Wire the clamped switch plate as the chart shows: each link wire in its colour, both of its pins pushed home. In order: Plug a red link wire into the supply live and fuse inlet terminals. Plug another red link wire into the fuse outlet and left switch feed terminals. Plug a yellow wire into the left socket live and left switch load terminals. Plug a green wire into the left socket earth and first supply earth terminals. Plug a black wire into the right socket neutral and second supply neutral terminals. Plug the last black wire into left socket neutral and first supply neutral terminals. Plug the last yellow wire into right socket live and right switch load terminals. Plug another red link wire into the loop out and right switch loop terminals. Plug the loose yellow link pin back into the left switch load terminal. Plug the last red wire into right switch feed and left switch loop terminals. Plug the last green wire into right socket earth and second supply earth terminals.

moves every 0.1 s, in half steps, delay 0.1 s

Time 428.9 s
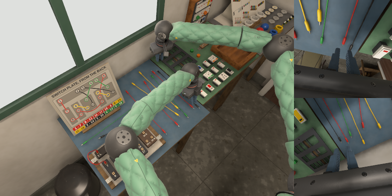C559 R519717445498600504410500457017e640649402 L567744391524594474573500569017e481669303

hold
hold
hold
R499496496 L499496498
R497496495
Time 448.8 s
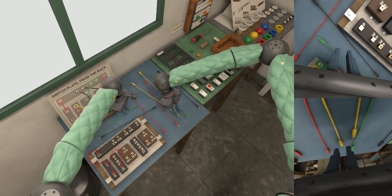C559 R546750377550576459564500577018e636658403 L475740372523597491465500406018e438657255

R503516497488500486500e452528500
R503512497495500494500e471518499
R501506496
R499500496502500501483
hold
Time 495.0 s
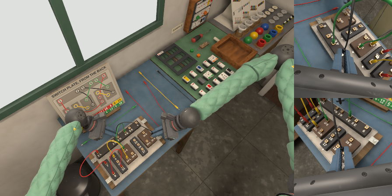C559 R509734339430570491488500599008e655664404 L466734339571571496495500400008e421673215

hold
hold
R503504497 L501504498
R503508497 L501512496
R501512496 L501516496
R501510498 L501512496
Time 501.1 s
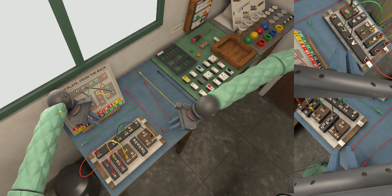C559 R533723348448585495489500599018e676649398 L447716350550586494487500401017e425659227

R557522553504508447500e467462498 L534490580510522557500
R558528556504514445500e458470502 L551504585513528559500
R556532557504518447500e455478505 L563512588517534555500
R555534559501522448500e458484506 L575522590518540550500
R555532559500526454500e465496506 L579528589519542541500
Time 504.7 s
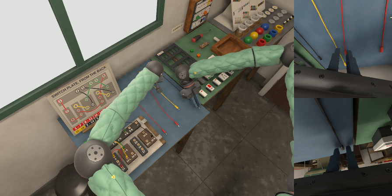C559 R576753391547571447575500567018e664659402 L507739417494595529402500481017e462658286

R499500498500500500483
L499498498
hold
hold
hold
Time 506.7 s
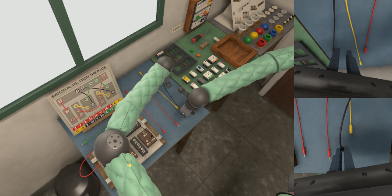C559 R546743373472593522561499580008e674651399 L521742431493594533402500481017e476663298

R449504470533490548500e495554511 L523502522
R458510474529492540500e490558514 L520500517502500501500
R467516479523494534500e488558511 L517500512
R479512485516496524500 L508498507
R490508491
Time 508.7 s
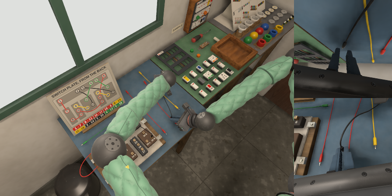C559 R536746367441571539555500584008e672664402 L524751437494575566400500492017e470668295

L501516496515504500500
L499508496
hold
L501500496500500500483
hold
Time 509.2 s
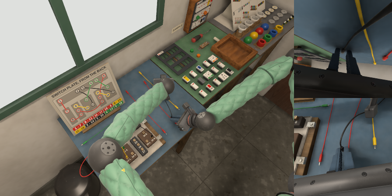C559 R536746367441571539555500584008e672664402 L524753437495570571400500494012e468671293

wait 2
L499498498
L499488498
R499494496 L497474495498498499500
R495482488 L490456484494494500500
R489468480 L478442468488490498500
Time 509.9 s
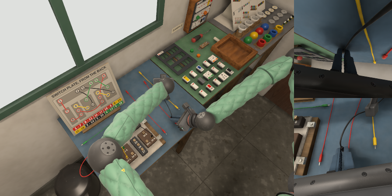C559 R536746367441571539555500584008e672664402 L524751437495571570400500493007e467668292

R484454472499500498500 L466432454482484497500
R478442464e462462501 L457426443476478497500
R473432458499500498500e456452501 L447422435472474496500e491438481
R472430454499500498500e454452500 L443418428469470493500
R471428451497500495500e450452499 L436414422467468490500
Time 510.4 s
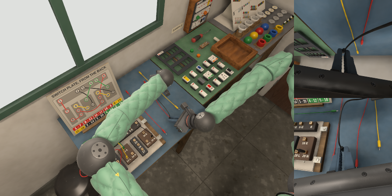C559 R531733360442572538555500584008e662654402 L513733424487583554403500476007e463650285

R468426446e443450495 L433414417466466488500
R467426444499500498500e442450493 L430416414465464485500
R466430441e440450492 L429418409465464483500
R464434441e436454491 L426420406466464481500
R464440441e433456488 L424428406467462477500
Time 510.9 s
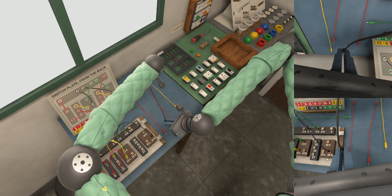C559 R523716346444574537555500584008e646639400 L496713403486596524415500448007e455638272

R462450440e429462487 L424432406468462475500
R459456442e429470487 L427440404470462474500
R456468445501500502500e424480487 L427450402473462473500
R455478449e424486487 L429460403473464471500
R451488449501498502500e419492486 L429470403476464470500
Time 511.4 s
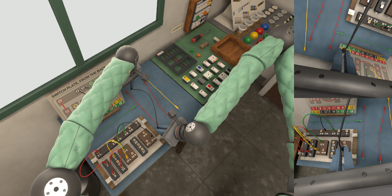C559 R512705332443573537555500584008e627629395 L478698379505600497437501423007e444636256

R450502453501498502500e419500484 L436486403478464468500
R448514459 L440502402481464467500
R448524463501500502500 L450516405483466466500
R447540469 L458538406485466466500e451560420
R447552473 L470554407487468467500
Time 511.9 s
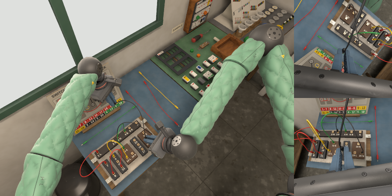C559 R499708322442572538554500584008e607631391 L462698355536592487463501407007e430645233

R452562479501500502500e426546490 L482576415489472467500
R459566485e435550493 L492590424493474469500
R469568491e449554497 L502600440495476469500
R481568494e460558500 L507600456496478472500
R490558497501500502500e470552501 L512590474496484478500
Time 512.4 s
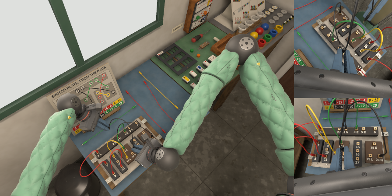C559 R487725318441571538555500584008e591642389 L459721336563578492487500401007e422664213

R496548501e479544502 L511574485498488485500
R500526500 L509544492500494492500
R502506499
L502496499500500500500
hold
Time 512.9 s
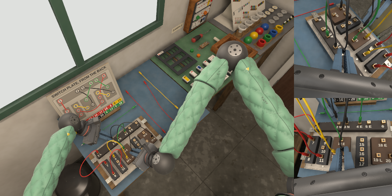C559 R486734318441570539555500584008e588647389 L460734333571571496494501400007e420672210

R502498499 L502498501
hold
L503498503
R504498501 L505498504
hold
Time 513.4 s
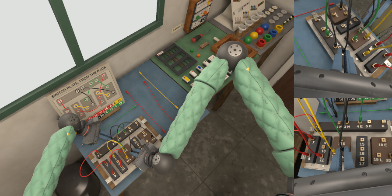C559 R486734317441571539555500584008e588647389 L460734333571571496494500400007e421672211

hold
hold
R502504499 L502504499
R502512499 L502510499
R502514501 L502514499
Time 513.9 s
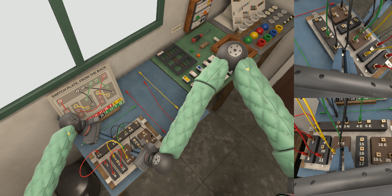C559 R486735318441571539555500584008e588648389 L460735333571571496494500400007e421673211

R502512501 L502512501
R502510501 L502510499
R504508499 L504508499
R504508499 L502508499
R502508499 L502508501
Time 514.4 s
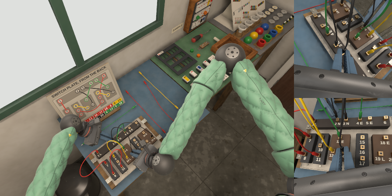C559 R486739318441570539555500584008e588651390 L460739333571571496494500400007e421674211

Re498506501
hold
hold
R502506499 L504506499
R502512501 L504512499
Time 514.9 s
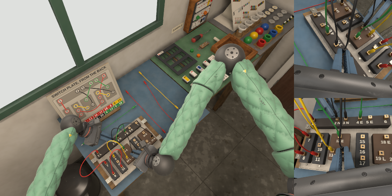C559 R486739318440570539555500584008e587651389 L460739334571570496494500400007e421675211

R502516501 L504516499
R502518501 L504518499
R500518500 L504516499
R500514500 L504516499
R500516500 L506518500
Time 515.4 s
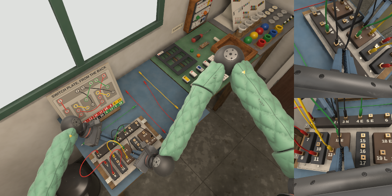C559 R486741318440569540555500584008e586653390 L460741334571570496494501400007e421676212

R499518502
R500518500
R502518501 L504518499
R502516499 L502516499
R504512499 L502514499
R504506499e502498501 L502508499e503496511
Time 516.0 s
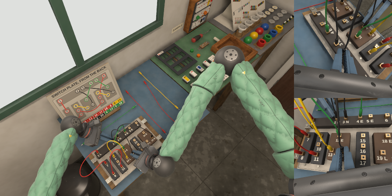C559 R486741318439569540555500584008e586654390 L460741334572569496494501400007e421677212

R502502499 L502502499
R502500499 L502500499
hold
hold
R504496499500500500500 L504496499500500500500
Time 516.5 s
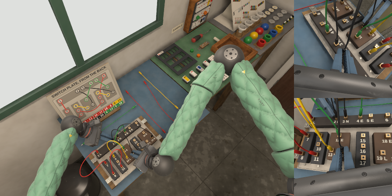C559 R486741318441570539555500584008e587652389 L460741334571570496494500400007e421675211

hold
hold
hold
R504496499501500502510 L502496499500500500510
hold
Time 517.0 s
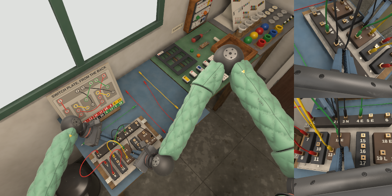C559 R486741318440570539555500584008e587652390 L460741334571570496494500400007e421675211

R502496499500500500500
hold
R505496497 L500496500499500502500
R512488495499500498500 L491488501
R520474489 L480472502
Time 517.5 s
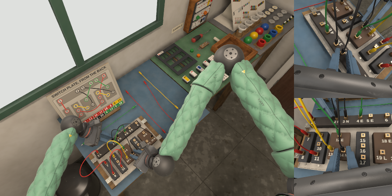C559 R487740317441571539555500584018e587652390 L459740334571570496494500400017e421675211

R531456480e514476502 L468456501
R540440472e515464498 L458442502
R547428468e520456498 L449430501
R552430474499498498500e532456504 L450422512501500502500
R557438492494494492500e559458512 L464416537500500506500
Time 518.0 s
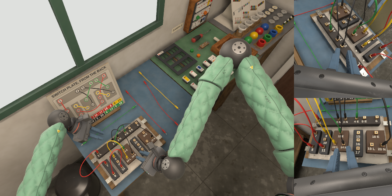C559 R497725311441571538554500584018e592641389 L447725335571571496494500400017e421669211

R562452515488492484500 L484422560500502513500
R571466541485488474500 L507440573499504516500
R576484561482486469500e636492535 L524462572500506519500e526470587
R577496576481486465500e643500533 L540482573502506521500e529472588
R576508586481488461500e632512526 L552496570503506524500e530476587
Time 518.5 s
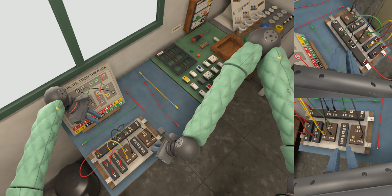C559 R514719322456587523545500589018e622635396 L449712352560580494491500400017e426659228

R574518598480492456500e617522521 L562512571503506524500e534486588
R570528605478498456500e595530517 L568524571504506526500e537490591
R565536610478504456500e569536515 L574536573504506526500e543496593
R560542612478510456500e548540513 L580542573504506526500e546498596
R552542610479516458500e528540511 L576544567504506522500e547502592
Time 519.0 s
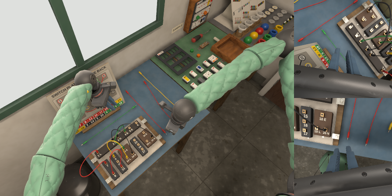C559 R532727350492600503545501589018e647641400 L467720371540591494485500401017e435654248

R548544609481522461500e518540510 L575548563504504520500e548508590
R544544610480526464500e510540509 L572552560505504518500e550514589
R538544602482526469500e503538509 L563550553504502516500
R532542593485524474500e495538509 L554548548503502511500
R529538584486522479500e493538508 L545544545502502507500
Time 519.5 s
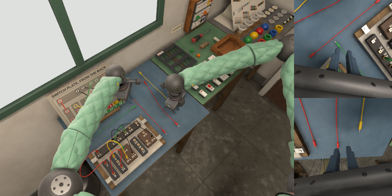C559 R543739378520597483563501578018e652650402 L484733387526596495482499402017e446654267

R521528567488518486500e494532506 L529538536503500505500
R514520548493514489500 L521528525
R508510523497508495500
hold
L499496496
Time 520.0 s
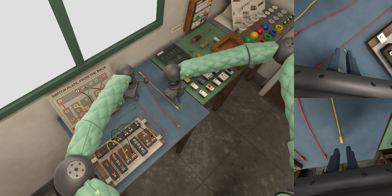C559 R546744389525593474571501571018e653654403 L489740393524597496482500402017e450657273

hold
hold
hold
R497496497 L499496496
L498494493
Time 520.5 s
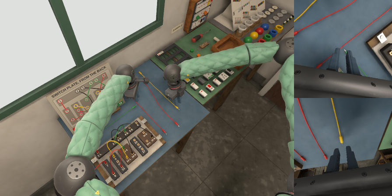C559 R546744389525594475571500571018e653654403 L489740393524597496482500402017e450657273

hold
hold
hold
R501508496488502486500
R501520496473506473500
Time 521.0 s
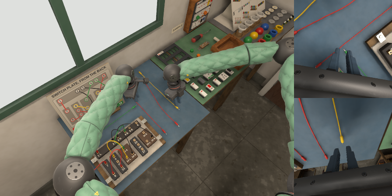C559 R546744388527592472571500570018e651654403 L489739392524597496482500402017e450657273

R499530496464506466500
R501532496466506469500
R502528494472506475500
R504522495481504481500
R501512496491502489500e458520500
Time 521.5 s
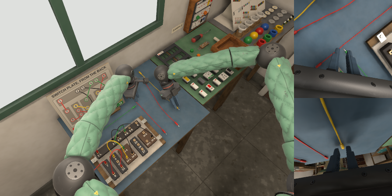C559 R546752388546572448575500567018e638664404 L489740393524597496482500402017e450657273

R501508496
R501502498500500500500
R501500498500500500483
hold
hold
